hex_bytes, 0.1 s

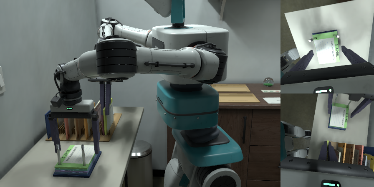R -147 389 1050, -4 94 -34, -99 0 11, 5. L -223 449 869, 1 100 1, -99 1 12, 122. Base. Camera 505, -1 29 96, 100 3 0

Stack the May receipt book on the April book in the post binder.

8658086E4800800800FFF8037FE70B8008008000BA800800800
